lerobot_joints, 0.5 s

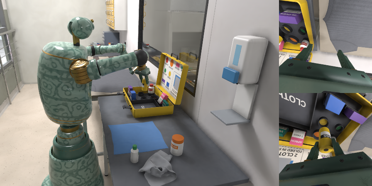R joints 114 11 -107 88 -114 75 -149, 565 19 164, 32 15 -93, -45 89 -1, 41. L joints 88 59 -72 111 101 -95 64, 552 267 181, 41 -11 -91, 27 96 1, 83. Torso joints 274. Base. Camera -50 -1287 663, 37 85 -38, 92 -39 3
{"right_j1.pos": 113.9, "right_j2.pos": 11.0, "right_j3.pos": -106.9, "right_j4.pos": 87.8, "right_j5.pos": -113.8, "right_j6.pos": 74.8, "right_j7.pos": -148.6, "right_grip.pos": 37, "left_j1.pos": 88.3, "left_j2.pos": 58.6, "left_j3.pos": -71.8, "left_j4.pos": 111.5, "left_j5.pos": 100.8, "left_j6.pos": -95.4, "left_j7.pos": 64.5, "left_grip.pos": 75, "t1.pos": 274.5, "forward.pos": 0.0, "left.pos": 0.0, "turn_left.pos": 0.0}

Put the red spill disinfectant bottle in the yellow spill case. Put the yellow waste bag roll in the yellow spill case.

{"right_j1.pos": 113.3, "right_j2.pos": 11.0, "right_j3.pos": -107.2, "right_j4.pos": 87.7, "right_j5.pos": -113.9, "right_j6.pos": 74.3, "right_j7.pos": -149.0, "right_grip.pos": 32, "left_j1.pos": 88.1, "left_j2.pos": 59.1, "left_j3.pos": -71.6, "left_j4.pos": 111.4, "left_j5.pos": 101.3, "left_j6.pos": -95.0, "left_j7.pos": 63.6, "left_grip.pos": 78, "t1.pos": 274.5, "forward.pos": 0.0, "left.pos": 0.1, "turn_left.pos": 0.0}
